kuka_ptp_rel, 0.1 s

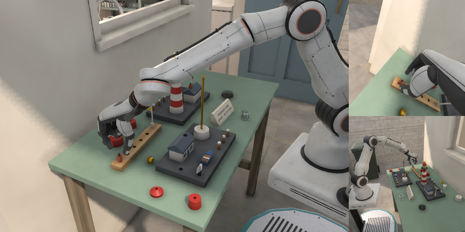R joints -46 27 91 -47 37 49, 591 478 82, 4 2 -100, 96 26 4, 24, tips 21 35 177, 21 98 178, 9 62 105, -14 57 94, -30 56 85. Torso joints 410. Base. Camera -68 939 666, 57 -64 -51, -76 -65 -2

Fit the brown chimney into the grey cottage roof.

PTP_REL {A1 0.05, A2 0.18, A3 0.18, A4 -0.01, A5 -0.45, A6 0.11}
GRIP(23.7)
